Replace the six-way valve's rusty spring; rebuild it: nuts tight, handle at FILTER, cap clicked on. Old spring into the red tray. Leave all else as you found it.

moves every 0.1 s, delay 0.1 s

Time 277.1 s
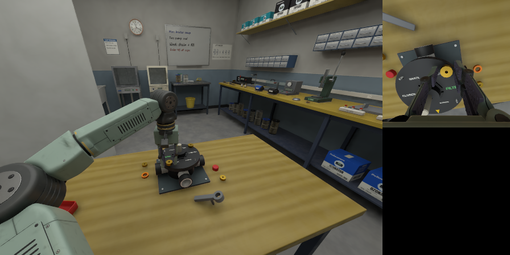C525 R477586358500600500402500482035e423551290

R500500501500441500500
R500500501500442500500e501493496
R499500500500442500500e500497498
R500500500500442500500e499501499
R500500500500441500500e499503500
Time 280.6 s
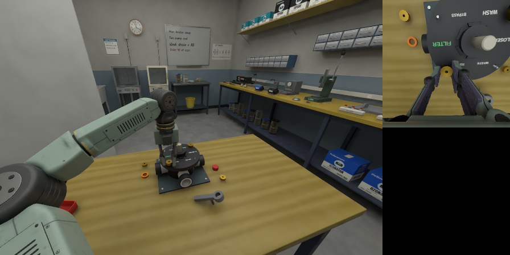C525 R477586358500600500599500512024e423553291

R500500499500558500500e500498499
R500500499500559500500
R500500499500558500500e500499500
R500500500500559500500e500500500
R500500500500559500500e501495498
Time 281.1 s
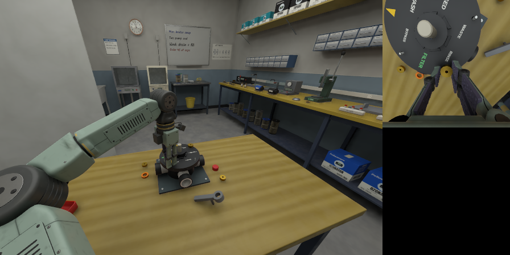C525 R477586358500600500560500420024e423553292

R500500500500560500500
R500500499500558500500e500500500
R500500499500558500500e500499500
R500500500500558500500e500496498
R500500500500558500500e500500500
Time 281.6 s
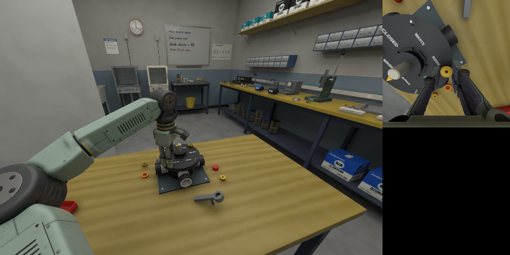C525 R477586358500600500461500408024e423553291

R500500500500558500500e500503501
R499500500500558500500e500500500
R499500500500557500500
R500500500500549500500e499506502
R500500500500539500500e500497498
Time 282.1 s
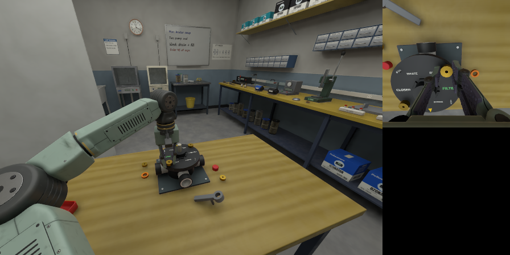C525 R477586358500600500401500486024e423554292

R500500500500522500500
R500500500500509500500
hold
hold
hold
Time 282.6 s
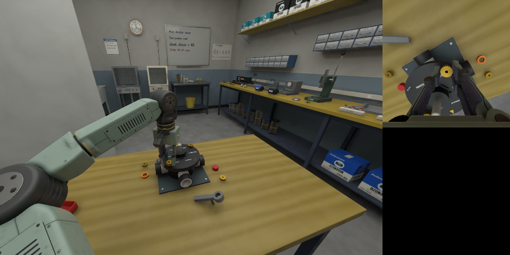C525 R477586358500600500403500523024e423553292

hold
R500501500
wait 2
R500501500500494500511
R500501500500486500500
R500501500500470500500e501488493
R500500500500456500500
R500500500500447500500
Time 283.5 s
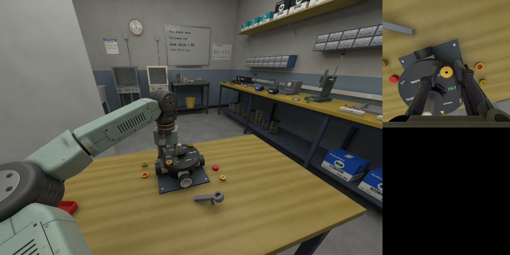C525 R477587358500600499400500502035e423551291

R500500501500446500500
R499500501500446500500e502492496
R499500500500445500500e501495497
R500500500500445500500e499502500
R500499500500446501500e500498499
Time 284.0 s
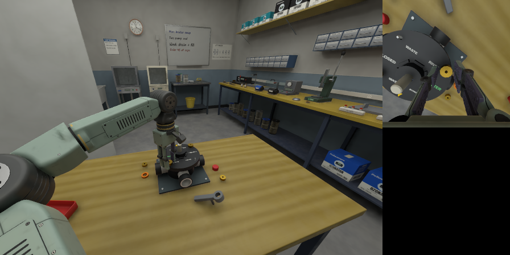C525 R477587358500600500449500414035e425545287

R500500500500446500500e499503501
R500500500500446500500e500498498
R500500500500445500500e499503501
R500499500500445501500e501498499
R500500500500446500500e499503501
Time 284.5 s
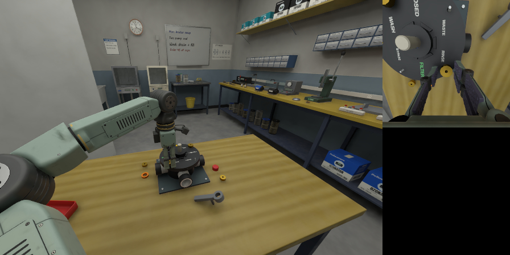C525 R477586358500600500542500409035e424545287

R499500500500446500500e500498499
R500500500500446500500e499503501
R500500500500446501500
R500501500500446500500e500499499
R500500500500445500500e500498499
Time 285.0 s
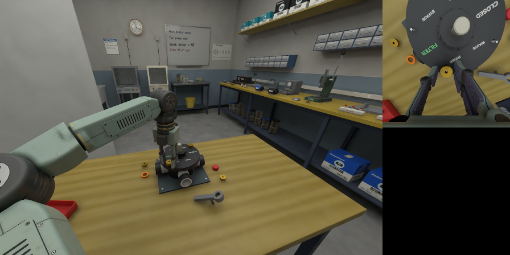C525 R477586358500600500598500482035e425544287

R500500499500446500500e499503501
R500500500500445500500e500500499
R501500500500446500500e499501500
R500500500500446500500e500499500
R501500500500445500500e500501501
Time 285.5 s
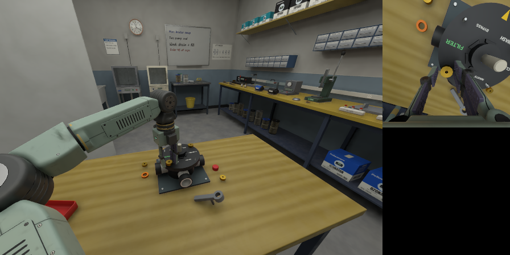C525 R477587358500600500571500571035e425544287

R500500500500446500500e500500500
R500500500500453500500e501497499
R500500500500463500479e499503502
R500500499500484500500
R500500500500505500500e498510505
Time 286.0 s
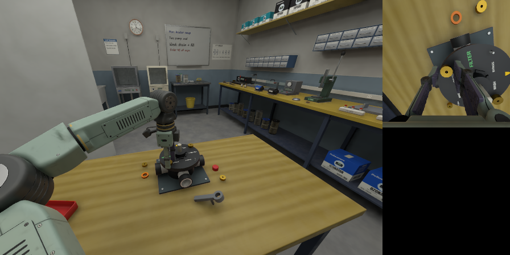C525 R477587358500600500503500600033e424544287

R500500500500529500500e498514507
R500500500500547500500
R500500500500556500500
R500500500500558500500
R500500500500558500500e499505503
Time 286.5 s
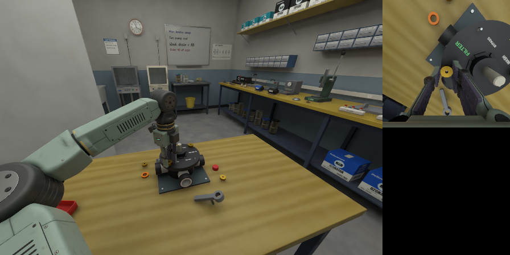C525 R477586358500600500561500579024e423551290

R500500500500558500500e500500501
R500500500500557500500e500496498
R500500500500558500500
R500500500500558500500e501499500
R500500500500558500500
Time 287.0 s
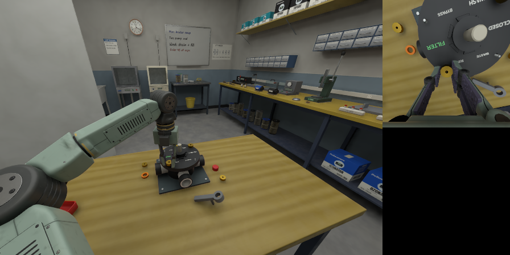C525 R477587358500600500599500489024e423553291

R500500500500559500500e501498500
R500500500500558500500e500499500
R501500500500558500500e501496499
R501500500500558500500e500500500
R500500500500558500500e500502501
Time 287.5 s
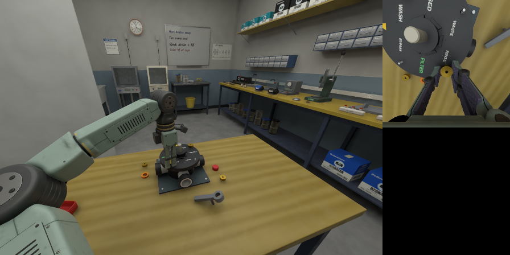C525 R477587359500600500541500409023e423553291

R500500500500558500500e500500500
R500500499500559500500
R500500499500558500500e500499499
R500500499500558500500e500500500
R500500499500557500500e501494498
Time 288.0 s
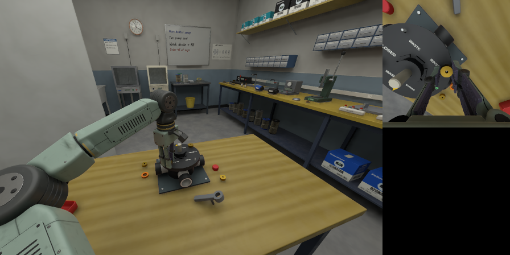C525 R477586358500600500444500417023e423554292

R500500499500551500500e500498499
R500500499500540500500
R500500499500530500500
R500500500500522500500e500500500
R500500500500512500500
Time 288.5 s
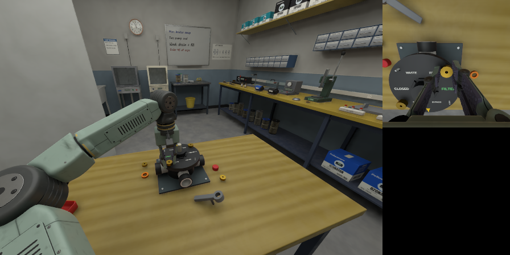C525 R477587358500600500404500472024e423554292

R500500501500505500500
hold
hold
R500500500500500500500
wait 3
R500500500500500500515
hold
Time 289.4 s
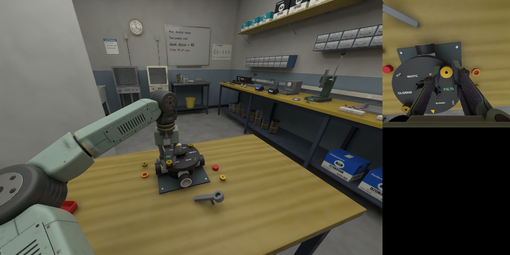C525 R477587358500600500402500482023e423553292

hold
hold
hold
hold
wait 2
R500490501
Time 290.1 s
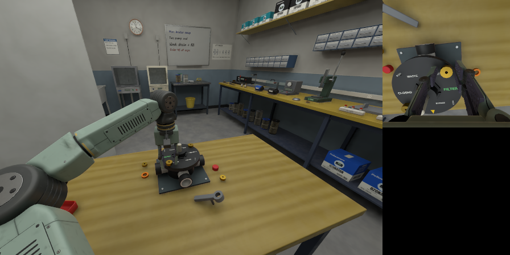C525 R477587358500600500402500482039e423553292

R498481502500498500500
R488479508500484500500
R477484516500468500500
R469490521500457500500
R468494522500453501500
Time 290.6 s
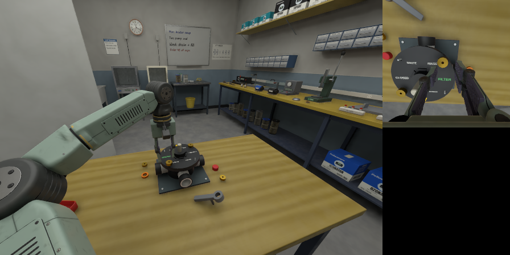C525 R473579362500600500408500461038e425549291

R467498522500451501500
R467500522501450501500
R468503521501451500500
R469506521501451500500
R470513520500451501500
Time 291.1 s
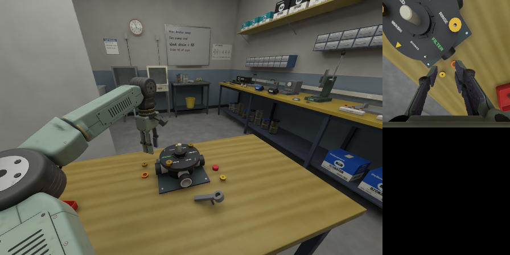C525 R456578373500600500470500405038e428544291

R472520519500450501500
R478526516500451501500
R482532512501451501500
R488535508501451501500
R492536505501454500500e495505498
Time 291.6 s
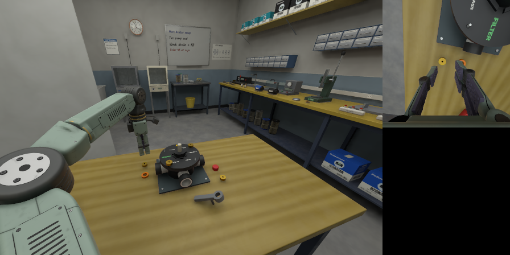C525 R443589381500600499554499416038e429547295

R496530503500466500500e497504499
R498522501500479500500
R500512500501490500500
hold
hold
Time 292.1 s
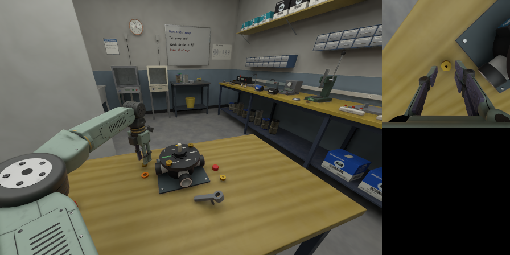C525 R441602383500600500589500454038e427549294

hold
R500506500
R500513500
R500518500
R500517500
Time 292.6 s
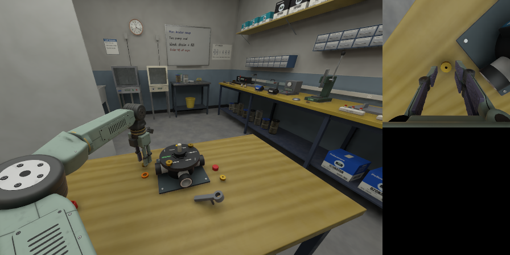C525 R441604383500600500589500455038e426551294

R500511500
hold
hold
R500500500500500500480
hold
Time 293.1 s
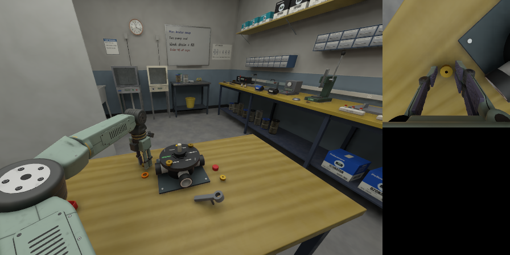C525 R441610383500600500589500455039e425553294

hold
hold
hold
hold
R500500500500500500493
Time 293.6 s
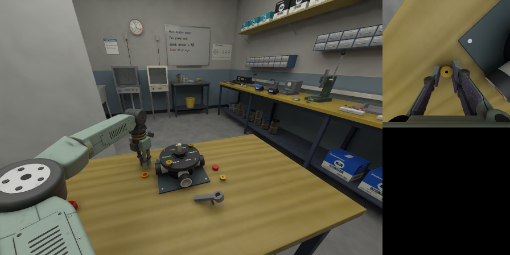C525 R441610383500600500589500455024e425553294

hold
hold
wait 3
R500497500
R500492500500497500500
R501482500500484500500e503495501
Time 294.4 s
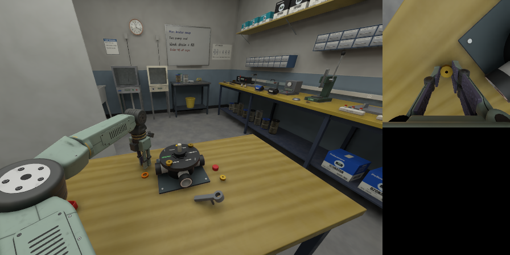C525 R441610383500600500589500455024e425552294

R502473500500469500500e504495502
R502468500499457500500
R503466500499450500500
R505466500500448500500e509488503
R507467500500448500500e509489502
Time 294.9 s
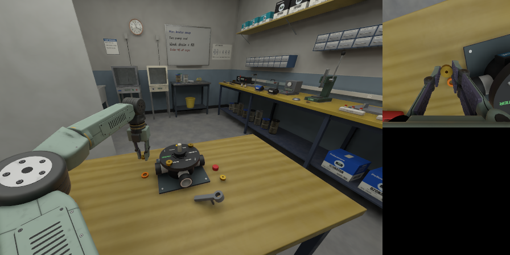C525 R441596383500600500599500511024e428547294

R509469499500447500500e510487502
R514470499500448501500e511489504
R521475499500448501500e512489505
R525481499499447500500e511494508
R530488499500446500500e509495506
